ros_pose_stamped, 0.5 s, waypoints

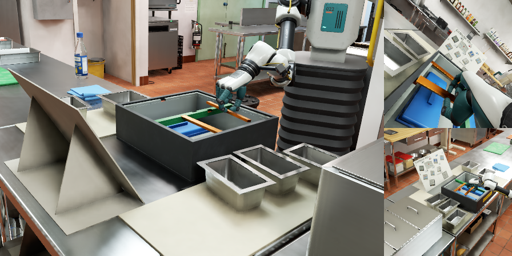R 635 -270 1026, 18 -14 -97, 84 -49 23, 6, tips 17 32 106, 18 61 108, 7 45 63, -10 43 56, -22 42 51. Base. Camera 1735 -13 1395, -89 -30 -35, -33 94 4
pose: {position: {x: 0.6350, y: -0.2702, z: 1.0265}, orientation: {x: 0.863, y: 0.491, z: 0.045, w: 0.107}}
gripper: {position: 0.0058}
thumb: {thumb_x: 0.0170, thumb_y: 0.0319, thumb_z: 0.1064}
index: {index_x: 0.0181, index_y: 0.0605, index_z: 0.1085}
middle: {middle_x: 0.0065, middle_y: 0.0449, middle_z: 0.0630}
ring: {ring_x: -0.0102, ring_y: 0.0430, ring_z: 0.0558}
little: {little_x: -0.0219, little_y: 0.0419, little_z: 0.0505}
base: {forward: 0.0000, left: 0.0000, turn_left: 0.000}

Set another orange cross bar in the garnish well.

pose: {position: {x: 0.6356, y: -0.2707, z: 1.0192}, orientation: {x: 0.868, y: 0.483, z: 0.060, w: 0.096}}
gripper: {position: 0.0000}
thumb: {thumb_x: 0.0169, thumb_y: 0.0388, thumb_z: 0.1024}
index: {index_x: 0.0199, index_y: 0.0505, index_z: 0.1033}
middle: {middle_x: 0.0065, middle_y: 0.0449, middle_z: 0.0629}
ring: {ring_x: -0.0104, ring_y: 0.0433, ring_z: 0.0558}
little: {little_x: -0.0214, little_y: 0.0414, little_z: 0.0508}
base: {forward: 0.0000, left: -0.0001, turn_left: 0.000}
